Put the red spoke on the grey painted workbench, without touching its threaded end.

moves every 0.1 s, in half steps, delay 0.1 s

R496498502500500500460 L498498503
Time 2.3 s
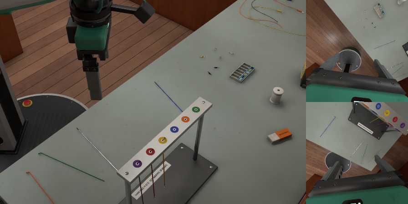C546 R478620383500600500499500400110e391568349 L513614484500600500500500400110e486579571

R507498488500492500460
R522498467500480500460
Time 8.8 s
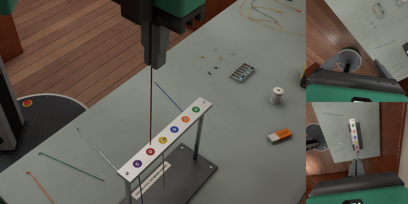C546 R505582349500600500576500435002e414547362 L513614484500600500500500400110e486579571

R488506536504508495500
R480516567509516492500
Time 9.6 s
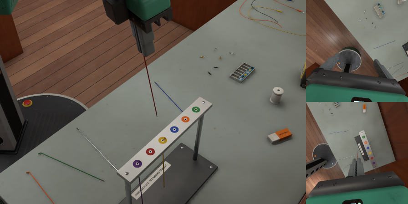C546 R501595371515598510559499419002e400558354 L513614484500600500500500400110e486579571

R498574570511532478500
R496574566511530478500
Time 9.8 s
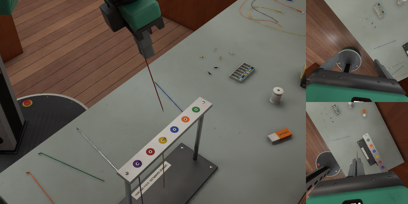C546 R501604381525596513547499412002e397564351 L513614484500600500500500400110e486579571

R492578564509530477500
R489584562508532476500
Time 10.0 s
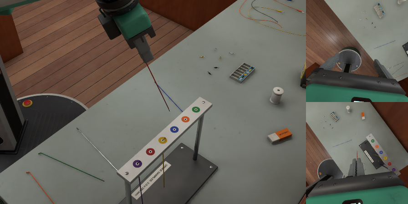C546 R501610386531594513539499408002e395571348 L513614484500600500500500400110e486579571

R485586556507530478500
R479590552506528479500
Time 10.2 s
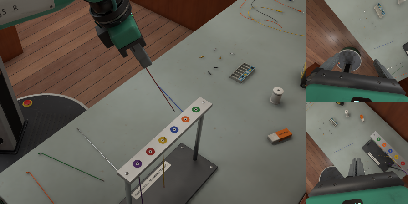C546 R500619392541591512529499404002e393580346 L513614484500600500500500400110e486579571

R471588543503526480500e489656494 Le501504496
R464584535503524480500e480686507
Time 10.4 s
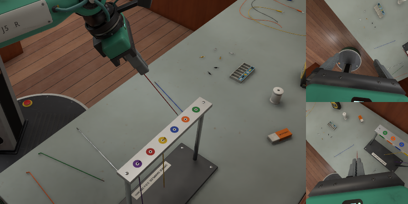C546 R498631398551586508516500401002e392591345 L513614484500600500500500400110e486579571

R454576521502520484500e465674524
R447566511500514490500e449640532
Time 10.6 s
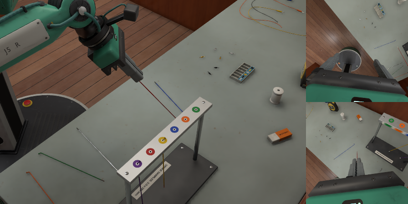C546 R495640402558582504507500400002e390611345 L513614484500600500500500400110e486579571

R441562506499508494500
R440564503498504499500
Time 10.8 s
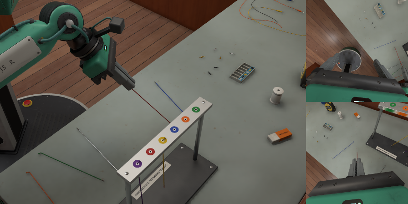C546 R490647403561579501501501400003e384627349 L513614484500600500500500400110e486579571

R446566499
R452566501
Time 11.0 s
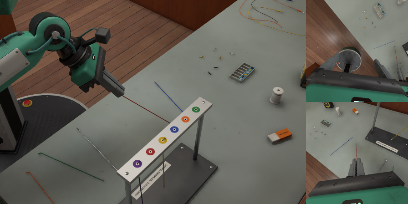C546 R484653403562578500500500400003e376637353 L513614484500600500500500400110e486579571

R458572503
R463574503
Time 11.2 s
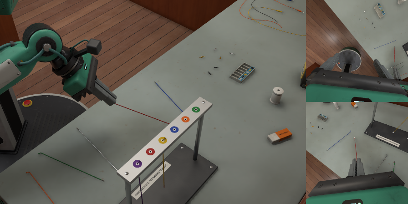C546 R479661403562579500499500400002e368644357 L513614484500600500500500400110e486579571

R473570503
R482562501
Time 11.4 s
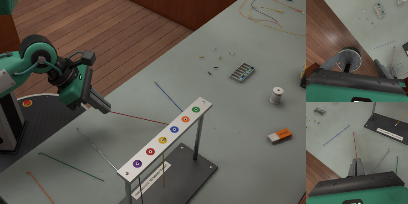C546 R475669403562579500500500400002e361648361 L513614484500600500500500400110e486579571

R489548502
R493534502
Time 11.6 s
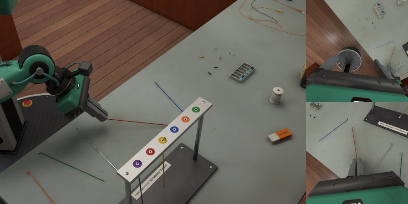C546 R473676403562579500500500400002e357650364 L513614484500600500500500400110e486579571

R496518502
hold
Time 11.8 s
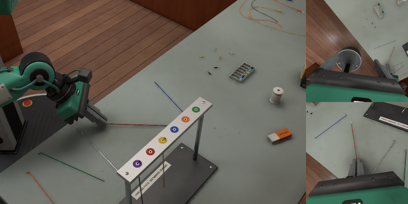C546 R473680403562579500499500400002e355651366 L513614484500600500500500400110e486579571

hold
hold
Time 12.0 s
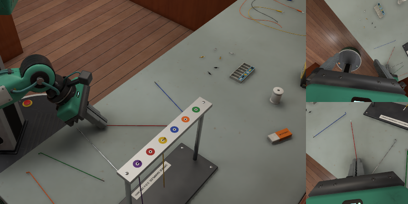C546 R473681403561579500500500400002e355652366 L513614484500600500500500400110e486579571

R498498503500500500511
hold
hold
